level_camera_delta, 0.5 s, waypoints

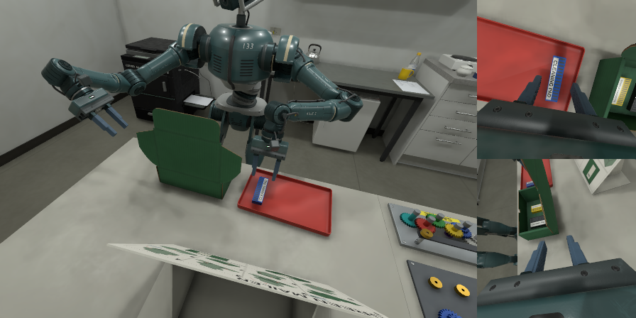R -357 379 591, 68 71 -21, -29 0 -96, 40. L 115 495 534, -9 96 -27, -95 0 31, 58. Base. Camera 1387, 4 63 77, 100 -6 0

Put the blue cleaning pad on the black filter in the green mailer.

R500500500 L496570499500498500497 B500500500
